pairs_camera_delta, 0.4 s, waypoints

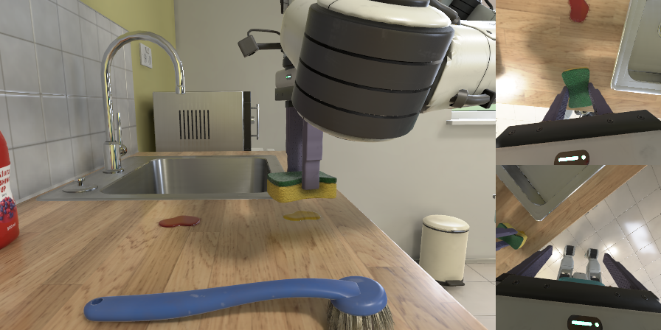R 257 -146 691, 1 98 18, 71 -13 70, 128. L 85 19 517, 1 98 18, -26 -17 95, 48. Camera 1085, -1 -98 -18

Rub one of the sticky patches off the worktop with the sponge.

R: position x=+0 y=+0 z=+0 | L: position x=+1 y=+35 z=+6 rotation rx=+0.1 ry=+0.0 rz=-0.1 grip=-1
